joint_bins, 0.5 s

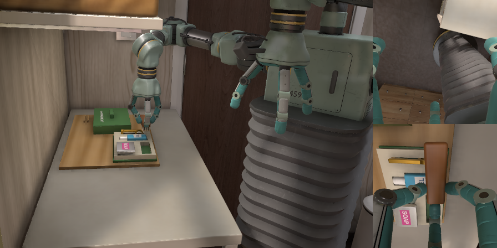R joints 70 103 -75 132 -122 103 69, 246 -478 92, -1 -2 -100, -31 95 -2, 29, tips 0 -21 146, 21 12 146, -19 11 146. L joints 115 16 -88 93 -107 120 -53, 452 26 294, 0 0 -100, 0 -100 0, 142, tips 0 82 147, 71 -41 147, -71 -41 147. Torso joints 360. Base. Camera 1067 247 488, -78 -53 -34, -58 81 6

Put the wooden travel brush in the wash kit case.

123 76 134 120 107 147 164 26 128 128 128 128 127 128 128 128 128 128 128 128 129 128 128 129 255 128 128 128 128 128 128 128 128 128 128 128 128 128
